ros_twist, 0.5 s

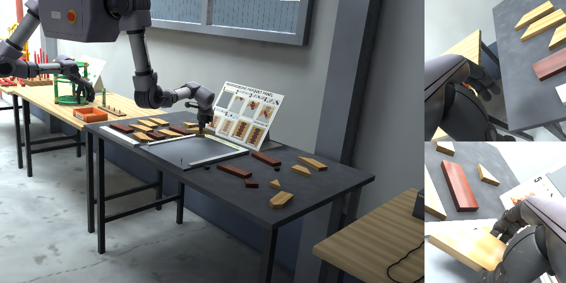R 499 -259 74, 6 3 -100, 87 48 7, 44, tips 15 18 124, 23 77 125, 5 77 125, -12 43 56, -28 40 50. L 290 328 145, 0 0 -100, -100 0 0, 60, tips 15 -9 124, 24 -84 125, 5 -84 125, -14 -85 122, -36 -85 110. Base. Camera -1081 -1255 613, 82 48 -30, 53 -85 7

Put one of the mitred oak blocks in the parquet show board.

right_twist: {linear: {x: 0.006, y: 0.010, z: -0.012}, angular: {x: 0.00, y: 0.00, z: 0.02}}
right_gripper: {position: 0.030}
right_thumb: {thumb_x: 0.000, thumb_y: 0.000, thumb_z: 0.000}
right_index: {index_x: 0.000, index_y: 0.000, index_z: 0.000}
right_middle: {middle_x: 0.000, middle_y: 0.000, middle_z: 0.000}
right_ring: {ring_x: 0.000, ring_y: 0.000, ring_z: 0.000}
right_little: {little_x: 0.000, little_y: 0.000, little_z: 0.000}
left_twist: {linear: {x: 0.000, y: 0.000, z: 0.000}, angular: {x: 0.00, y: 0.00, z: 0.00}}
left_gripper: {position: 0.060}
left_thumb: {thumb_x: 0.000, thumb_y: 0.000, thumb_z: 0.000}
left_index: {index_x: 0.000, index_y: 0.000, index_z: 0.000}
left_middle: {middle_x: 0.000, middle_y: 0.000, middle_z: 0.000}
left_ring: {ring_x: 0.000, ring_y: 0.000, ring_z: 0.000}
left_little: {little_x: 0.000, little_y: 0.000, little_z: 0.000}
cmd_vel: {linear: {x: 0.000, y: 0.000}, angular: {z: 0.000}}
